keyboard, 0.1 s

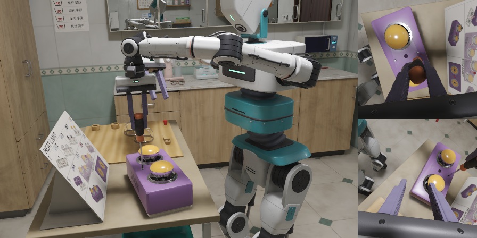R -89 318 1317, 28 82 -50, -75 -14 -65, 50. L -149 359 1094, 1 100 -1, -99 0 -16, 31. Base. Camera 625, -1 30 95, 100 4 0

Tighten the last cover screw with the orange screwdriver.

L> f2 e6 x30
